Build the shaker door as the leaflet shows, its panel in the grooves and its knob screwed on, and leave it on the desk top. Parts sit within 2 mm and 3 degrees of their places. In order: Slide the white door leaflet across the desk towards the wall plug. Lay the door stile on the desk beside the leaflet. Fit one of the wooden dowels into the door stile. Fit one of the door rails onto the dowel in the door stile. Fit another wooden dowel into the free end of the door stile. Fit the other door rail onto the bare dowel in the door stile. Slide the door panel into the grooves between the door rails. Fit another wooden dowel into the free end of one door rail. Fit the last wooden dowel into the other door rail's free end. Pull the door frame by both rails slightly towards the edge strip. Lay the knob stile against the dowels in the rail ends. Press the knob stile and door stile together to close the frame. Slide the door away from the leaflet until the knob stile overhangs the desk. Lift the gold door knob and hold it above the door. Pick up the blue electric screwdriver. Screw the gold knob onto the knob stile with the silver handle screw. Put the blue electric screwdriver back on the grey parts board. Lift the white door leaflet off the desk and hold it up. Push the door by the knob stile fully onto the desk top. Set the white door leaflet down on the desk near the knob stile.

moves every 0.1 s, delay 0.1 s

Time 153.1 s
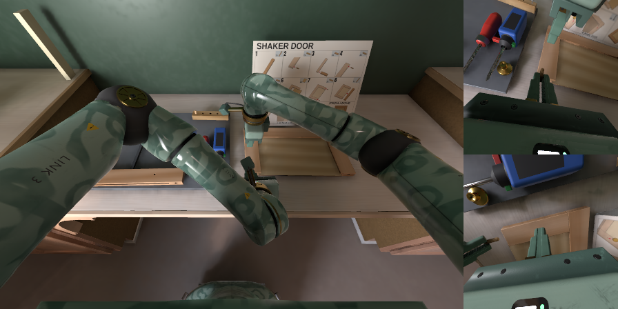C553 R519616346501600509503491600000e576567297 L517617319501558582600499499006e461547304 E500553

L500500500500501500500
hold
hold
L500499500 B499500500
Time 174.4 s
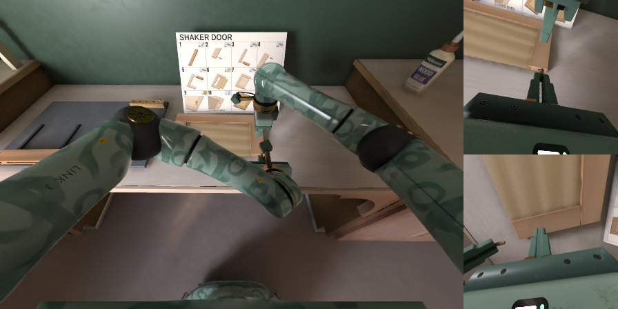C553 R528615357501600508504491600000e575565298 L528617331503557582600500496006e462555302 E500553

L500499500500500500500
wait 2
R500510502500501500500 L498512502
R500520504500502500500 L497524504500501500500
R500523503 L498527504
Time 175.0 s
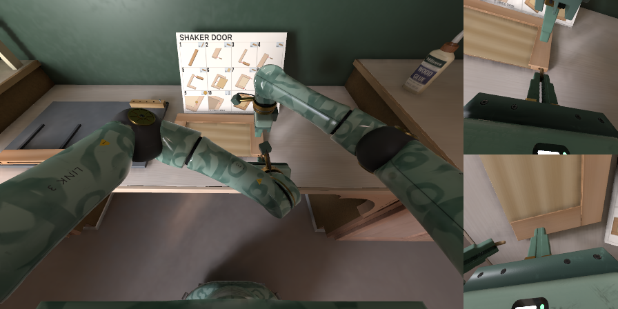C553 R528618358501600508505492600000e575565298 L527620332503557582600500496006e462556302 E500553

R500518501 L499519503
R500510499 L500510501e499509498
L500503500
hold
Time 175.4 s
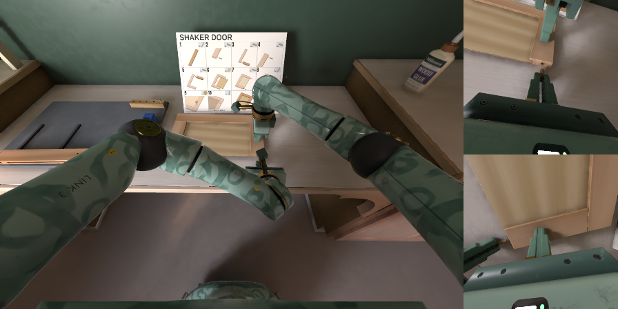C553 R528624358501600509506491599000e573569298 L527627333504557582600500495006e462561301 E500553

hold
R500505500 L499500502
R500507500 L499497505
R500508500 L499497508
L500498510
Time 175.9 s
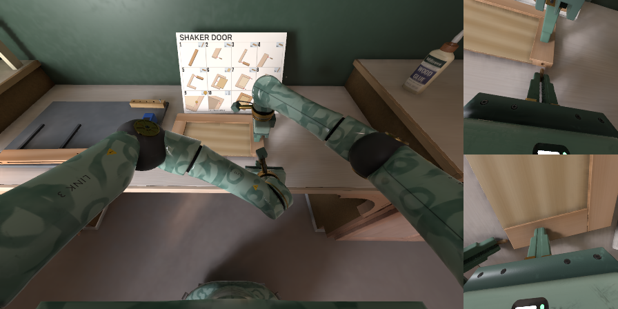C553 R528624359501600509506491599000e572569298 L527626334504557582600500495006e462561301 E500553

L500500510
L500499509
L500499506
hold
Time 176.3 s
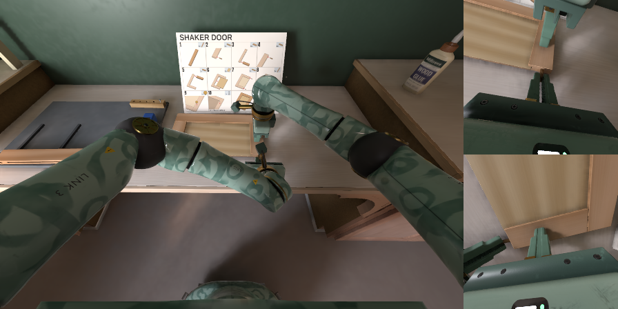C553 R528624359501600508506492599000e572569298 L527626337504558581600500495006e461560302 E500553

hold
L499498505
L499498506
hold
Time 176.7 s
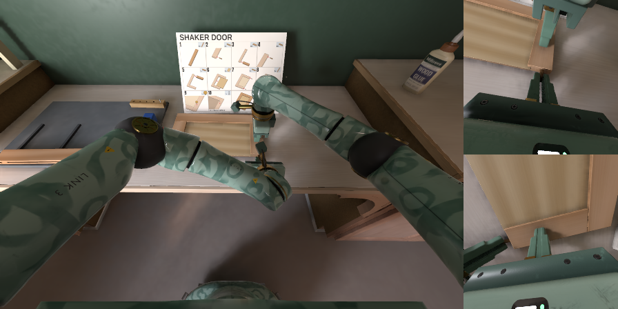C553 R528624359501600509506491599000e572569298 L527626338505558581600500494006e461560302 E500553

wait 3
L499498504
hold
L499498504501500500510
L499498504501500500509
L500500500
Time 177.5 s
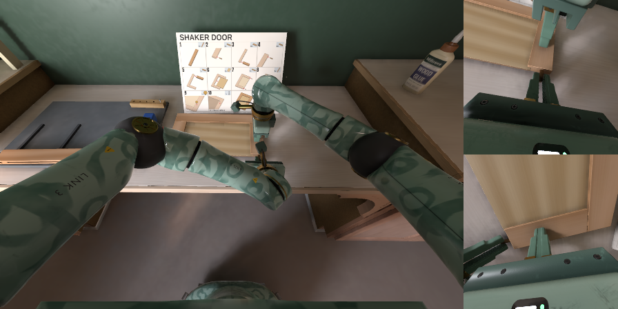C553 R528624359501600509506491599000e572569298 L527626339505558581600500494016e461560302 E500553

L500501491
L500502484
L499502487
L500501495500500500485
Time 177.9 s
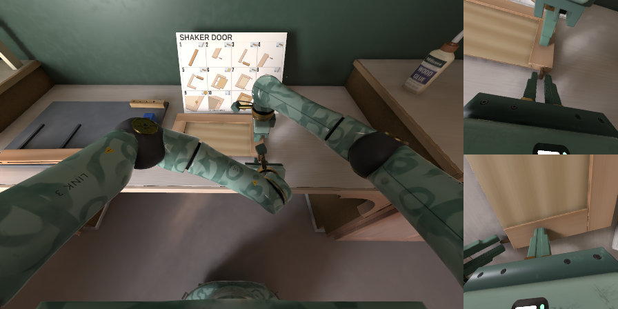C553 R528624359501600509506491599000e572569298 L527626335505558582600500494015e461561301 E500553

R501509499
R501511499 L500500502
L500500507
R501511498 L500501513
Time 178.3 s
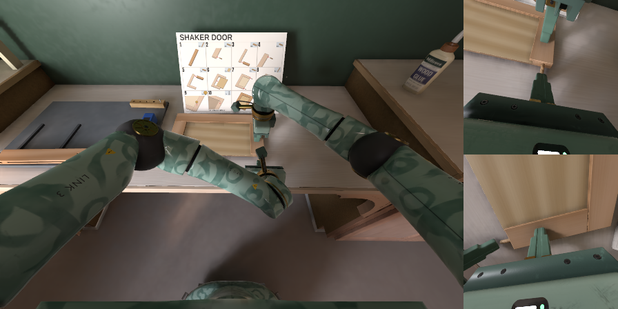C553 R528624359501600509506491599000e573569298 L527626334505558582600500494000e461561301 E500553

R501511497 L501501514
L500501514
R500511496 L500501517
R500511495 L500501519
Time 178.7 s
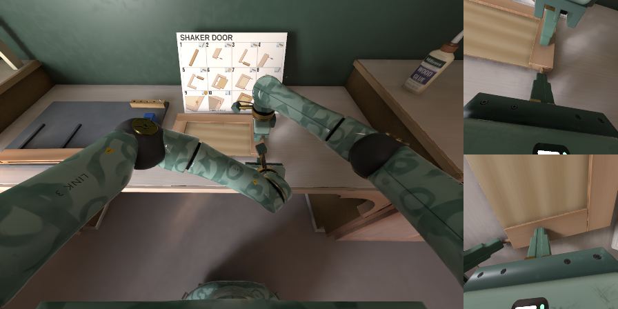C553 R528624359501600510506490599000e573569298 L527626337505558581600500494000e461561302 E500553

L500501518
hold
hold
hold
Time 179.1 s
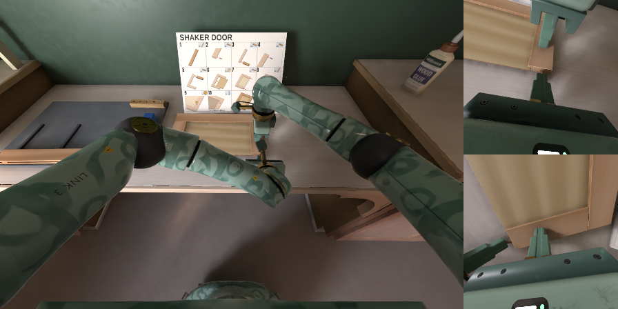C553 R528624359501599511505489599000e573569298 L528626339505559581600500494000e461560302 E500553

R500511498 L498500500
R500511501 L499498491
R500511502 L501500489e503500499
R500508502 L500497495
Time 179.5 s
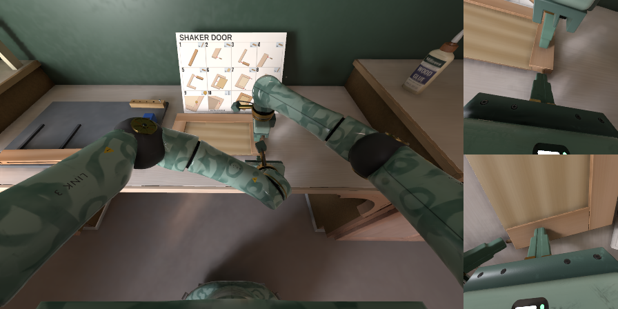C553 R528624359501600509506491599000e572569298 L527626338505558581600500494000e461561302 E500553

R500495502 L499484501500499500500
R500481502 L495470503499497500500
R500474503497500501500 L482471506495491499500
R500479502494500501500 L467481510491484497500
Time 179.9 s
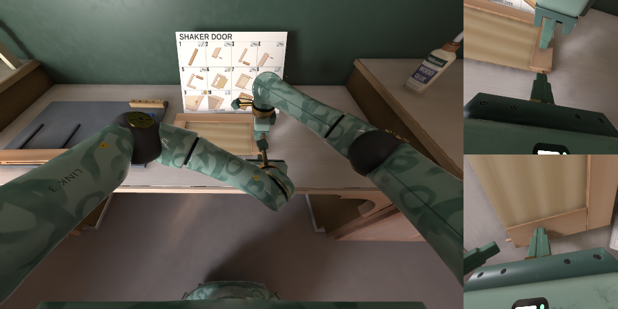C553 R528621359501600508506492600000e572567297 L527620336503558581600500496000e460557302 E500553

R500489503494499500500 L454493516487477496500
R500495503496499500500 L448499518486473495500e474492505
L447501517486472494500e473492504
L448500516486472492500
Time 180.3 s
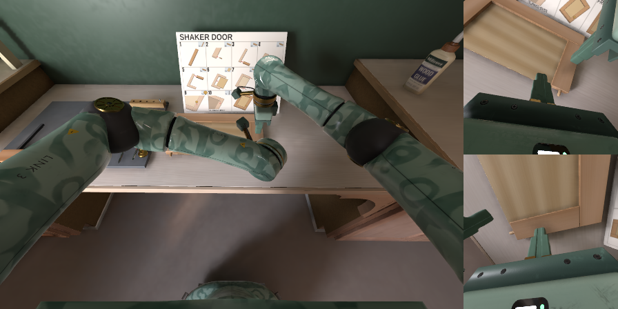C553 R528615360500600500505500600000e568562300 L510615342484571569597497526000e450553305 E500553

L450501515486472490500
L451501516487472490500
L452501515488472489500
L453500515489472487500
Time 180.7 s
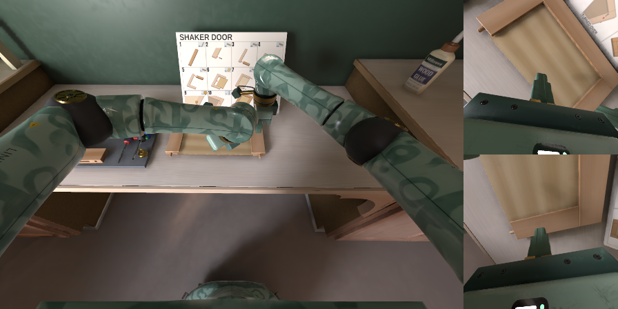C553 R528615361500600500505500600000e568562300 L489616350471585544578495562000e437551306 E500553

L454500515489473486500
L455500516490474485500
L457499516491474485500
L458499515492474484500
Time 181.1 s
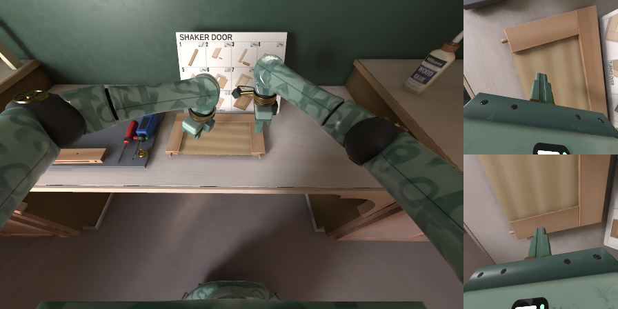C553 R528615361500600500505500600000e568562300 L468616358479597515542495590000e423550304 E500553

L462499515494476485500
L467499513495479486500
L477499509496486490500
L486499505498491494500
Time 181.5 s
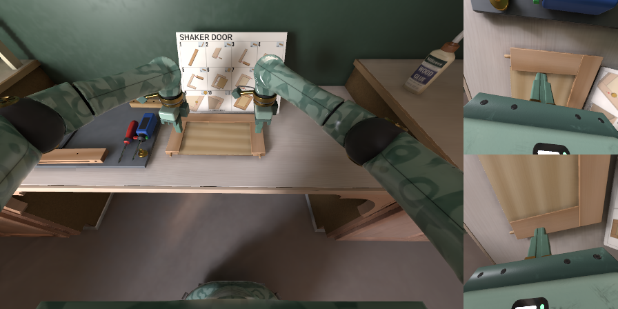C553 R528615361500600500505500600000e568562300 L454615364495600502513498599000e417551303 E500553

hold
L498499500
hold
hold
hold
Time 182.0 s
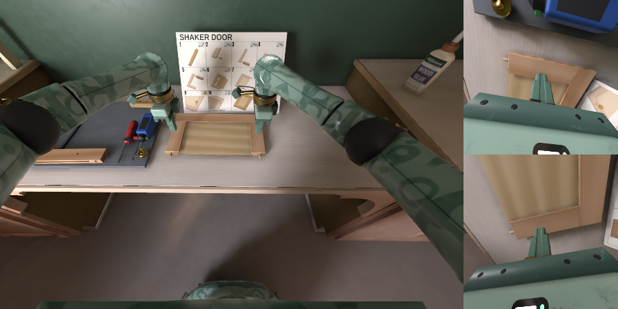C553 R528615361500600500505500600000e568562300 L451615365500600500505500600000e416551302 E500553

R500512505 L500513502
R501524509500499500500 L500525504500499500500
R501527507 L500528504
R500520503 L500519502
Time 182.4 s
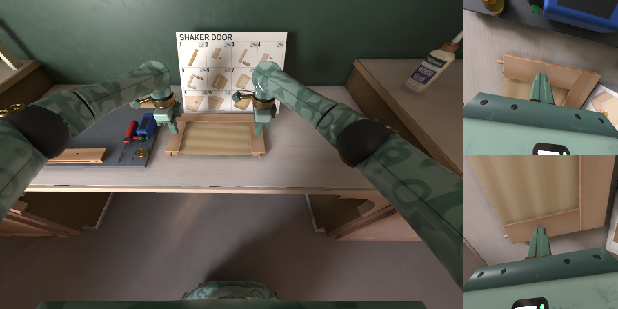C553 R528622363500600500504500600000e565563300 L451622366500600500504500600000e418554302 E500553

R500510500 L500509499
hold
hold
L501506499
R500506499
